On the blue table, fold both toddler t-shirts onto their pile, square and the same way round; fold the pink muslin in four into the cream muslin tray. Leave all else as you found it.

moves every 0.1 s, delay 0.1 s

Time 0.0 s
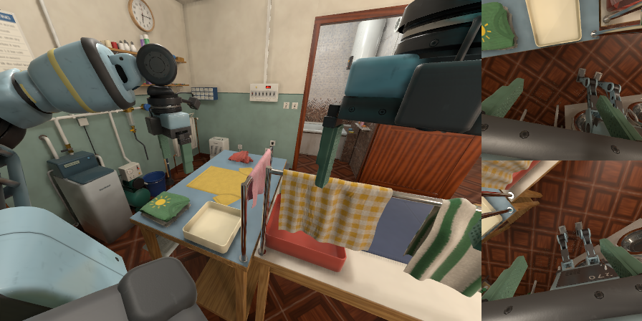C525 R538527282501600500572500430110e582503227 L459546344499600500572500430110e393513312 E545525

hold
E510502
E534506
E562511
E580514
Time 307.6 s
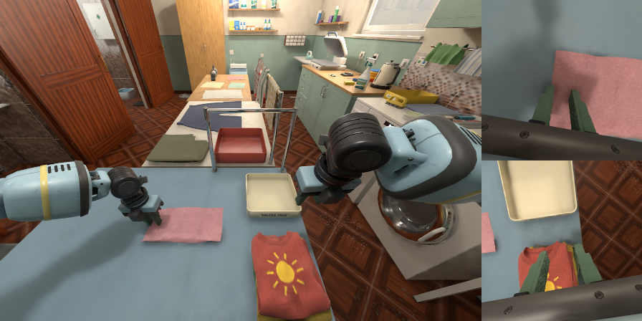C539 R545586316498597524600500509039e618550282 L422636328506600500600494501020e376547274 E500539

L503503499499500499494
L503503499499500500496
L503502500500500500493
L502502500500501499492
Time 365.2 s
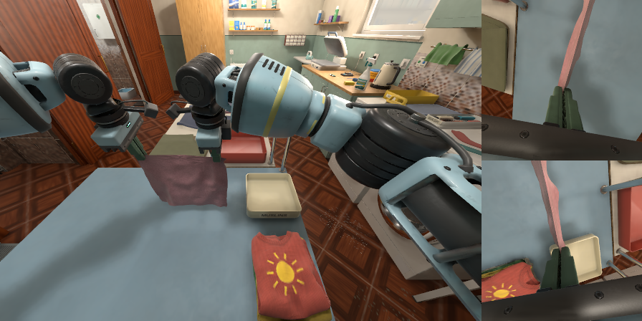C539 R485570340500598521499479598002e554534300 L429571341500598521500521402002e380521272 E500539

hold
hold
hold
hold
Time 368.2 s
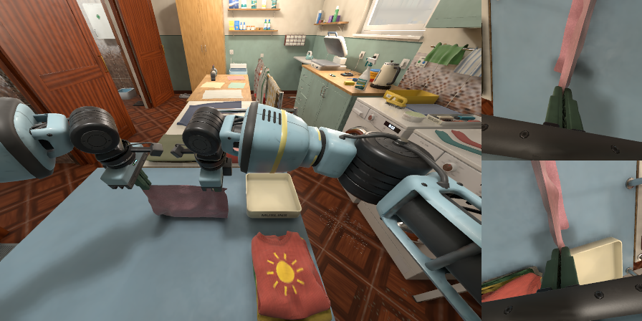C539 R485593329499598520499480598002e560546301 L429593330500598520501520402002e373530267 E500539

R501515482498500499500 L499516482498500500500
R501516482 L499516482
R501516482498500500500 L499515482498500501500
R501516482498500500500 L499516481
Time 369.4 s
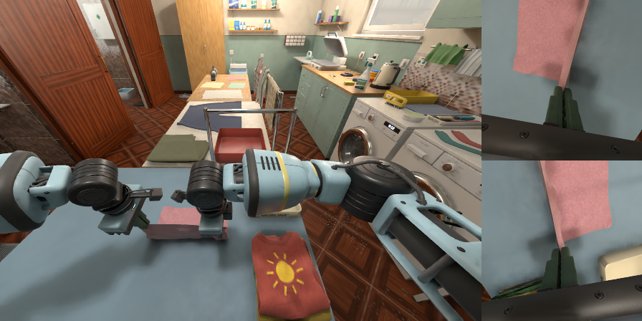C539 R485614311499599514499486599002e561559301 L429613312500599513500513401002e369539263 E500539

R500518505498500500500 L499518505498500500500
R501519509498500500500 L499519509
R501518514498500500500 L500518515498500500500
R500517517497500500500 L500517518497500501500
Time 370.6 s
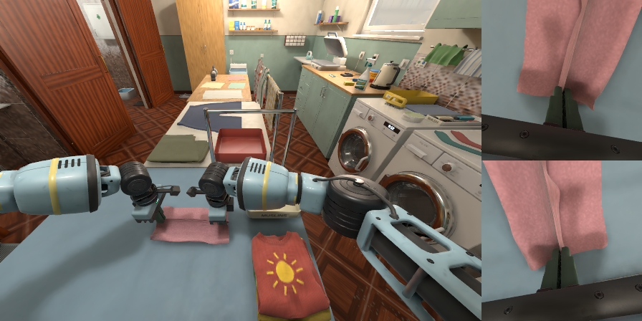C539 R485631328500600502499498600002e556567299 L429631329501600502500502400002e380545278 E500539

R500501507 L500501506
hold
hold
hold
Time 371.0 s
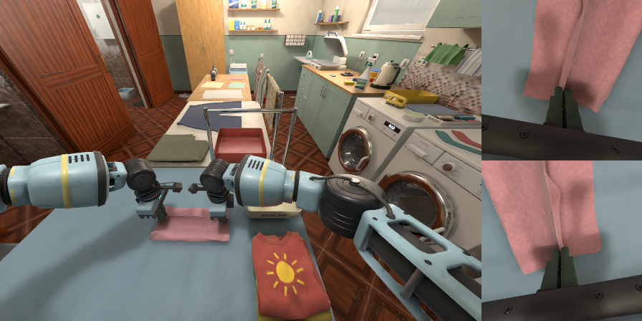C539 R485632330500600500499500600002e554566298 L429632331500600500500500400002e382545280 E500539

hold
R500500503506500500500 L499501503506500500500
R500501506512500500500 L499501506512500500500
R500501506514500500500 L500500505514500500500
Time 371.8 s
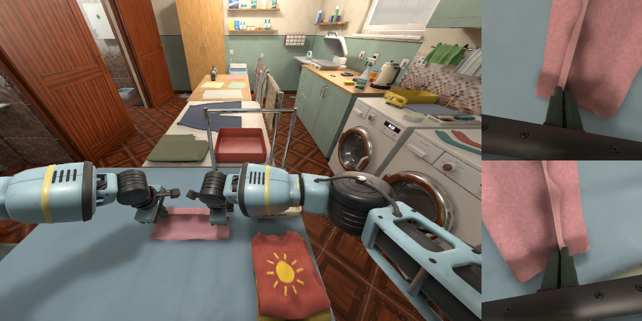C539 R485632334499596529499471596009e558565299 L429632335499596528500528404006e377546274 E500539

R500500504503500500506 L500500503503500499509
R500500504 L501500504
R500499503500500500507 L501499504500500501508
R500499503 L500499503
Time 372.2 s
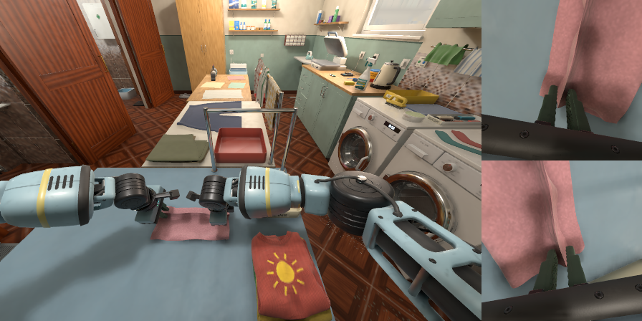C539 R485632335500595531499469595021e558565299 L429632336500595531501531405021e377547274 E500539

R500499503500500500507 L500499503500500500507
R499499504 L500499504
R499499504500500500506 L500499504500500500506
R500499503 L500499503e502496502
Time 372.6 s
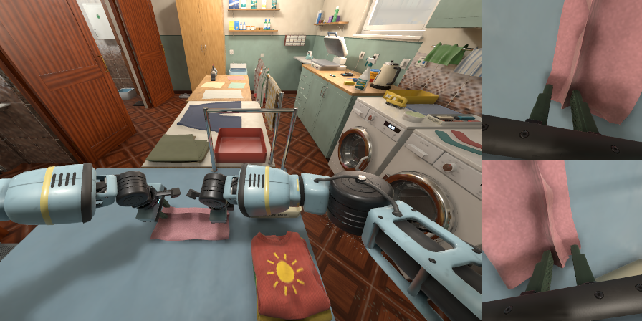C539 R485632337500595531499469595034e557565299 L429632338500595531501531405034e377546275 E500539

R500498503 L500499503
L500499502
hold
hold
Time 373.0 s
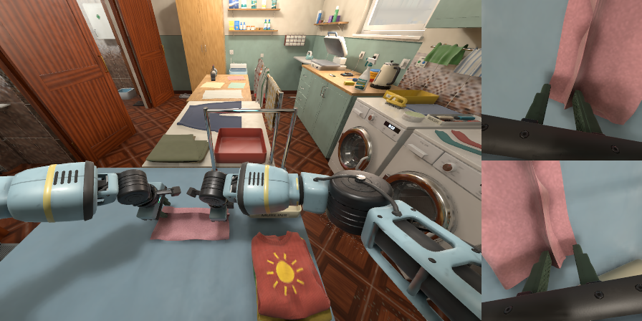C539 R485631338500595531499469595034e557565299 L429632338500595531501531405034e378546276 E500539

L500499500
R498496500 L503495500
R494492500 L506491500
R491491500 L508491501
R489494500 L510495501
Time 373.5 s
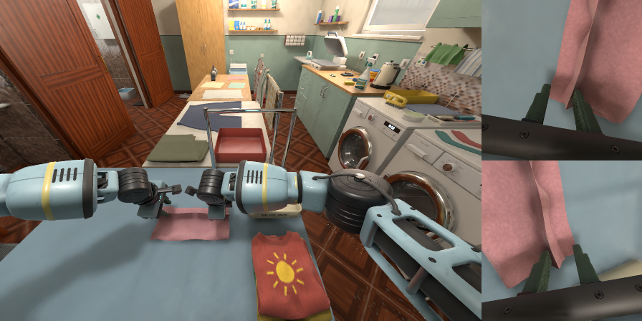C539 R482629338499595531499469595034e555564299 L431629339500595531501531405034e379544276 E500539

R486497502 L515498501
R482499503 L519500502
R482501504 L518500504
R485501504 L514501505
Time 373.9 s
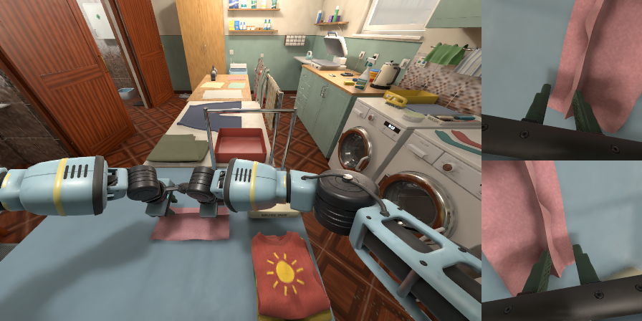C539 R476628339500595531499469595034e550564299 L437628340500595531501531405034e382545279 E500539

R492503504 L508503505
R497505504e494499499 L504505504
R500507505 L501507504
R500507504500500500500 L500507504
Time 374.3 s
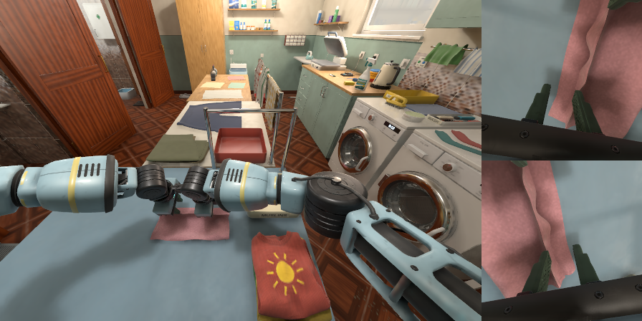C539 R473630341500595531499469595034e544564297 L440630342500595531501531405034e385546283 E500539

R500507503 L499507503
R500505503 L500505503
R500504503 L500504502
R500504502 L500504502
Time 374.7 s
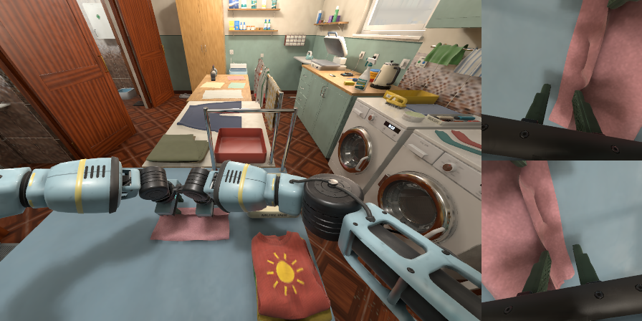C539 R474633342500595531499469595034e543565297 L440633343500595531501531405034e386547283 E500539

R500504501 L500504502
R500503501 L500503501e502498502
R500502501
L500500500
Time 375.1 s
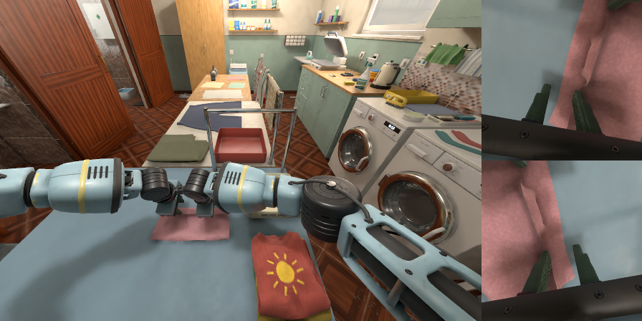C539 R473634343500595531499469595034e543566296 L440633343500595531500531405034e387547284 E500539

hold
hold
R500498500 L500497500
R500494500499500500500 L500494500499500500500
R500490500 L500491500
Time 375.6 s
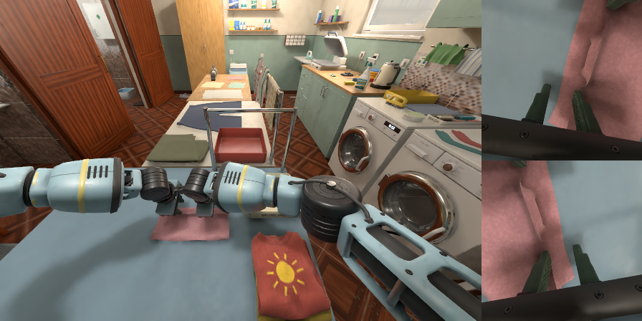C539 R473633343500595531499469595034e543565296 L440632343500595531501531405034e387546284 E500539

R500489500499501500500 L500490500499501500500
R500490499499504501500 L500489501498504500500
R500491498498507501504 L500490502498508499504
R499492495497512501500 L500492503497512499500
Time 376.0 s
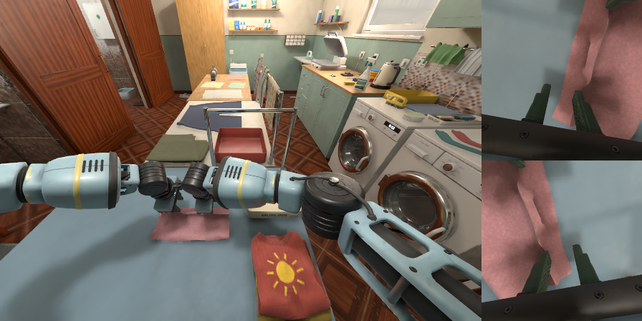C539 R473629343500596530502470596034e543564297 L440629343500596529498529404034e386545283 E500539

R497493491497515502500 L501494504497516500500
R497493488497517503500 L503494506496518500500
R497494485497517502505e497497499 L504494507496518499505
R496495484497517502500e496497499 L504495506496518499500
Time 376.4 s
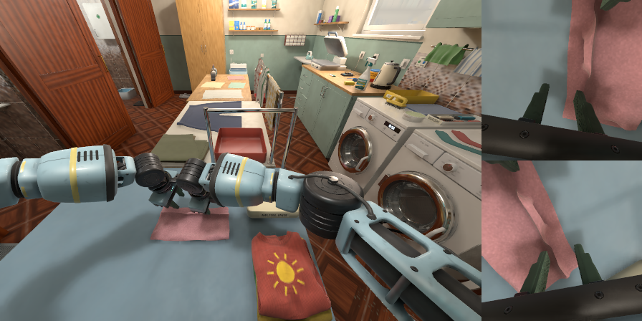C539 R473626339503597525522475594038e542563297 L441626345507597523478524406038e386544283 E500539

R495496483497517502500 L503496505497518500500
R495497484498517503500 L504497503497518500500
R495498486498517503505 L504498502496518501505
R494499488498518503500 L506499501496519501500e509500506
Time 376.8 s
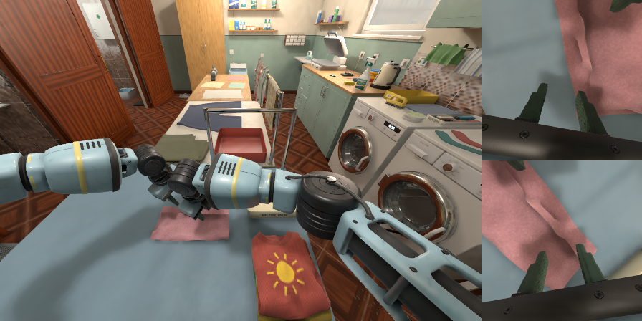C539 R470624331505598520549480585048e540563296 L443624347514598514451519415048e389545285 E500539

R493499488498519504500 L507499500496519501500e510500507
R492498488499518504500 L507499499497519502500e511502508
R492499487499518503505 L508499499497519502505e512502508
R491499488499518503500 L508499500496519501500
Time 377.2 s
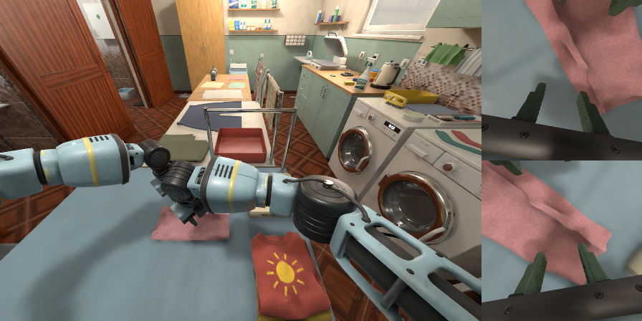C539 R467623326504599516571486569053e538565295 L446623347514599504428513432053e394545288 E500539

R491500490499518504500 L507500500496518501500
R492500492499517504500 L507501499497517502500
R493500493499516503503 L507500499498516502503
R493501493500515503500 L507501498498515502500
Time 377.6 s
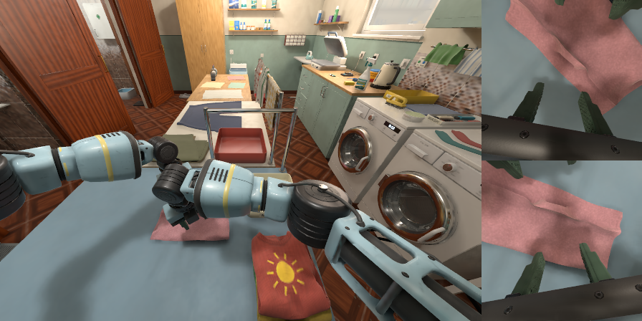C539 R464623322503599514586490550053e536567294 L449623347513599496414509450053e398547291 E500539

R493501494501514503500 L506501498498514502500
R494502495501513502500 L506502497499513502500
R494503495500512502503e496500498 L506503496499513502503e510498505
R494503496500512503500 L506503495499513503500
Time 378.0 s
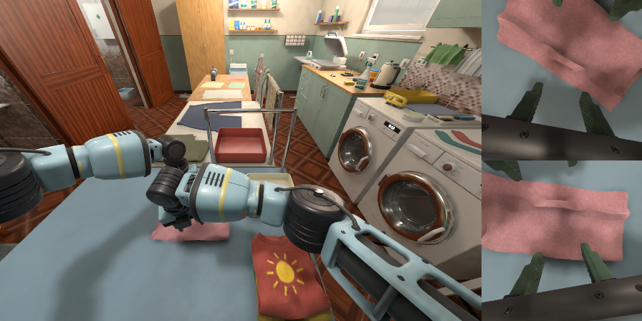C539 R461624320502599514595494531056e534568293 L451624346509599491405506469056e402548293 E500539

R494503497500513503500 L506503496499513502500
R494504497500513502500 L506505495498513502500
R494504498501513502503 L505505495498512502503
R495503499501510502500 L504503495499510502500
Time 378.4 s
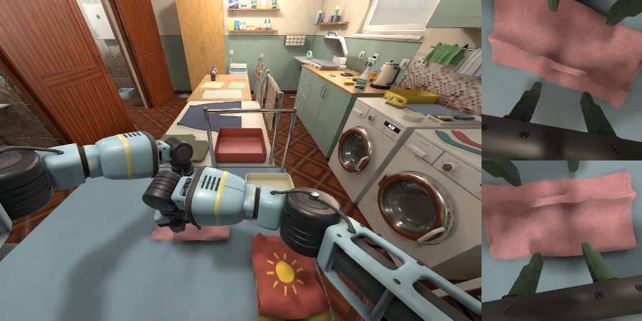C539 R458625318501599514599498510062e532570291 L454626344503599487400502490062e407548295 E500539

R497503499500507502500 L503502496500507501500
R499502499500504501500 L501501498500504501500
R500501500 L500501500
hold
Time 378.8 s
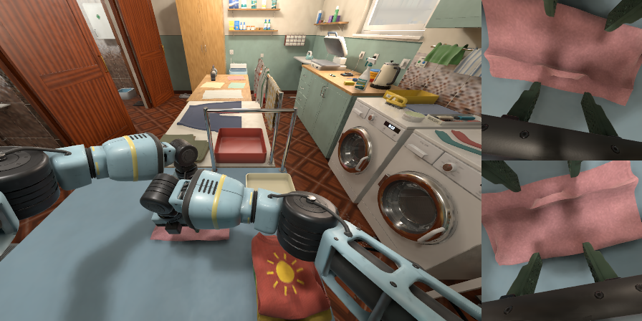C539 R457627318500599514600500500062e532571291 L455626343500599486400500499062e407548295 E500539

hold
R500504500 L499505497
R500509499 L499510495499500500500
R500511498501500500500 L498512494
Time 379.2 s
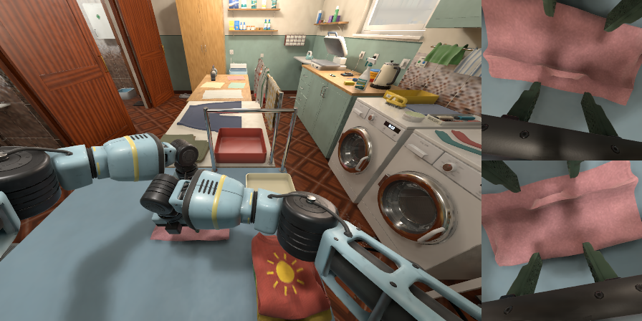C539 R457628318500599514600500500062e531572291 L455628342500599486400500500062e407549295 E500539

R500510499 L499510495
R500509500501500500500 L499509495499500500500
R500509500 L500508497
R500507499 L500507499
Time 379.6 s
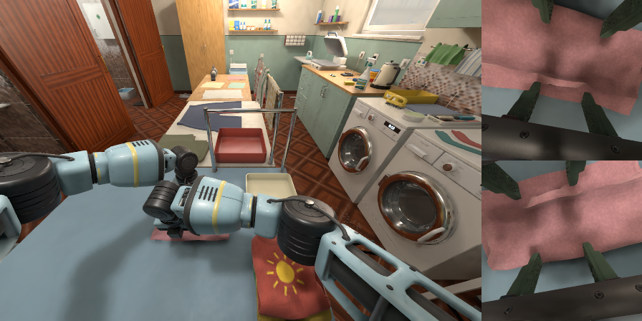C539 R457632318500599515600500500062e531574290 L455632340500599485400500500062e407552295 E500539

R500506500 L500507499
R500505500 L500506499
R500505500 L500505500e502500501
R500505500 L500504500e502499501
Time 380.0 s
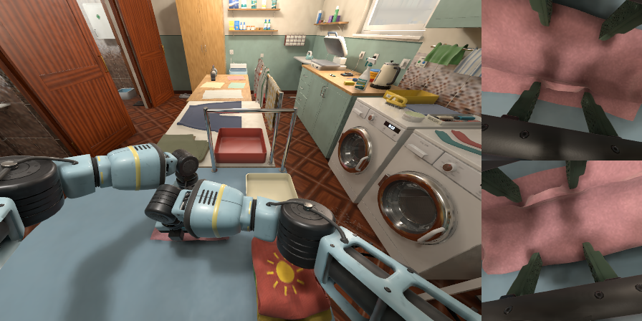C539 R457635317500599515600500500062e531575289 L455635340500599485400500500062e408553295 E500539

R500504500 L500504500
R499503500 L500504499
R499503500 L500503500
R500502500
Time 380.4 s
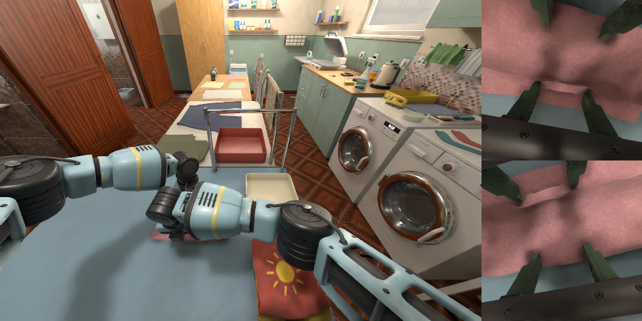C539 R457636318500599515600500500062e531576289 L455636340500599485400500500062e408553295 E500539

hold
hold
R500502500
R500503500500500500491 L500504499500500499492
hold
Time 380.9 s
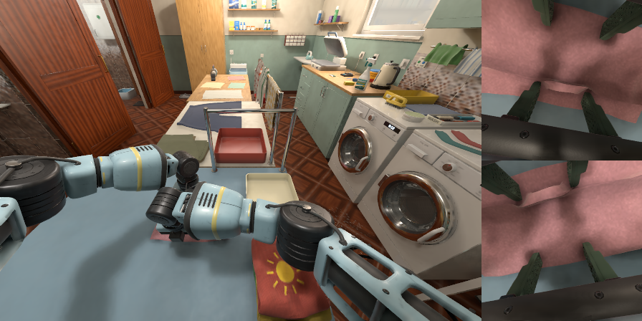C539 R457636318500599516600500500062e531576289 L455636340500599485400500500061e408553295 E500539

L499504500499500500500
hold
hold
R501503501500500500495 L500504500500500499494
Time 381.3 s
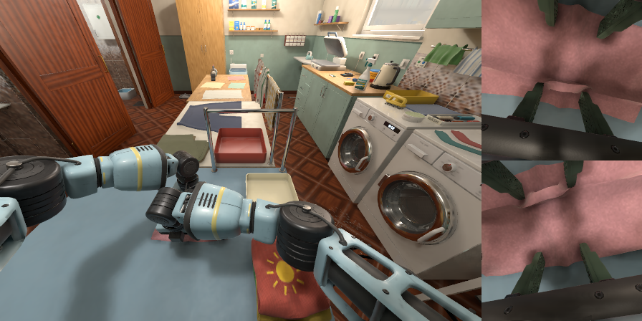C539 R457636318500599516600500500054e531576289 L455636340500599485400500500054e408553296 E500539

hold
L500504499
hold
R500503501500500499494 L500504499499500500494
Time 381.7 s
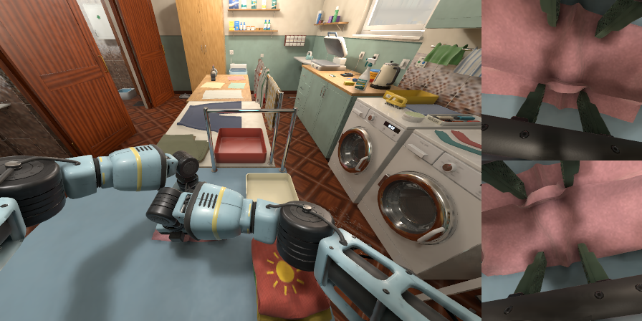C539 R457636318499599516600501501049e531576289 L455636340500599485400500500049e408553295 E500539

hold
R501503501500500500500
hold
R501503500500500500494 L500504500500500499493
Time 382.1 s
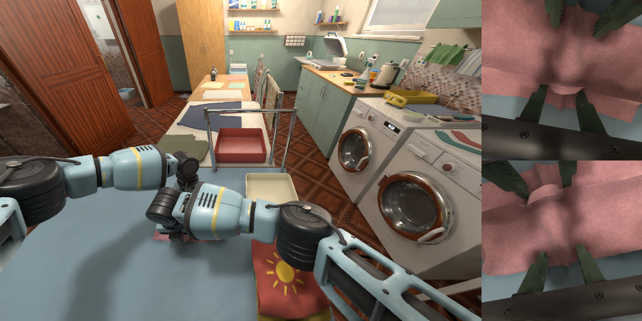C539 R457636318499599516600500501043e531576289 L455636340500599485400500499043e408553296 E500539

hold
hold
hold
R500504500500500499493 L499504500499500500495
hold
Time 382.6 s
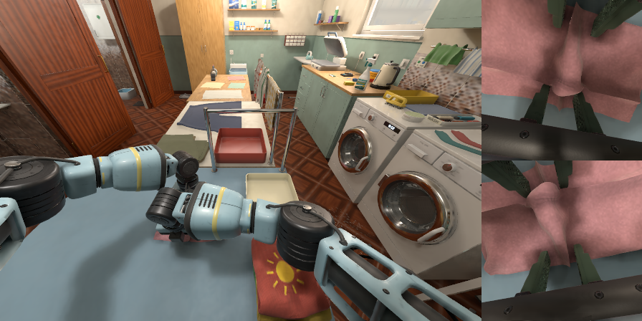C539 R457636318499599516600500501037e531576289 L455636340500599485400500499036e408553295 E500539

hold
hold
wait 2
R501503501499500500492 L500504500500500500490
L500504500500500500490
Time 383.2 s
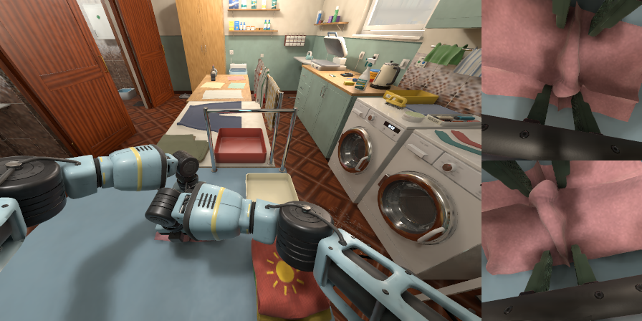C539 R457636318500599516600500501025e531576289 L455636340500599485400500499022e408553296 E500539

hold
hold
R500503500500500500490 L499503499500501500492
R501503500500500500490
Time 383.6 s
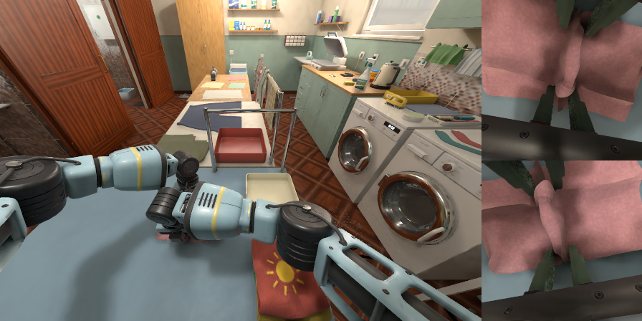C539 R457636317499599516600500501013e531576289 L455636340500599485400500500014e408553295 E500539

R501503501500500500503
hold
R500503501500500499492 L500503500499500500493
R500503501500500499492 L500503500499500500493
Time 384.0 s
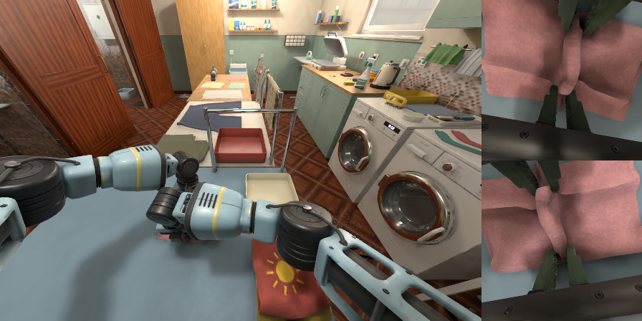C539 R457636318500599516600500501014e531576289 L455636340500599485400500500004e408553296 E500539

R501503501500500500493 L500503500500500500495
hold
hold
R500503500
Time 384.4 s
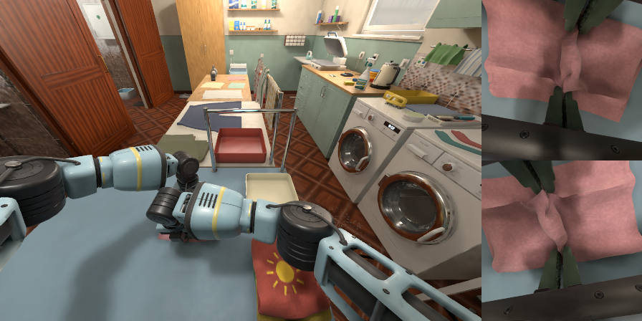C539 R457636318500599516600500501006e531576289 L455636340500599485400500500002e408553295 E500539

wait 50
R500500500 L499500500
R500497500 L499497500499499500500
R500491500500499500500 L499491500
R500486500500499500495 L500486500500499500500
R500484500500499500500e501489505 L501485500501498499500
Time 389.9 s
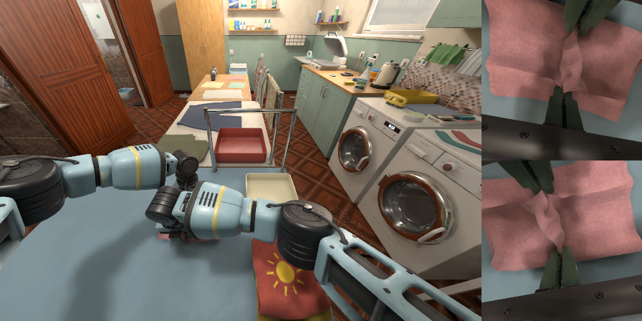C539 R457634317500599516600500502004e532574290 L454633340500599484400500499002e407551295 E500539

R500485500500499500500 L500485500
R500484500500498500500 L500484500500499500500
R500483500 L500483500e499488500
R500482500 L500482500500499500500e499487500
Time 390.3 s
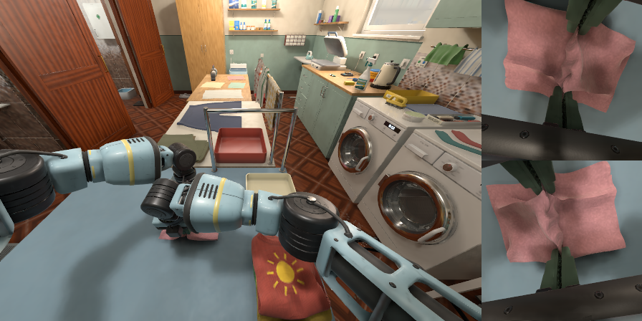C539 R457626317499599516600500504003e533570292 L455626339501599485400500497002e405547294 E500539

R500482499 L500481500
R500480500 L500480500
R501480500 L500480500
R500479500 L500479500
